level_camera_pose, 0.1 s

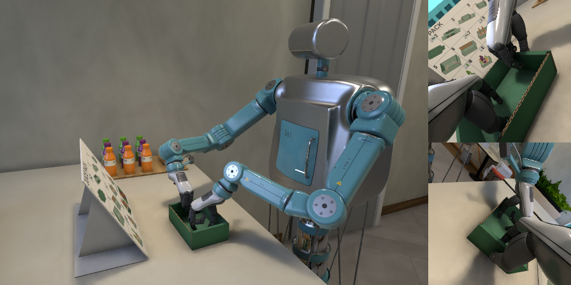R -93 527 980, -1 100 -1, 47 -1 -88, 0, tips 16 36 123, 17 55 123, 7 46 60. L -28 540 883, 0 100 1, 99 0 13, 19, tips 14 -24 124, 15 -71 125, 6 -43 74. Base. Camera 1408, 1 27 96, 100 -2 0
R477632495499600499547499412000t500500500i500500500m500500500 L493635471500600501599500513019t500500500i500500500m500500500 B500500500

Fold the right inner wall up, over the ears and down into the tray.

R477634496501600499547499412000t500503499i501498499m500500501 L494638470503600500599497514028t500508501i499497501
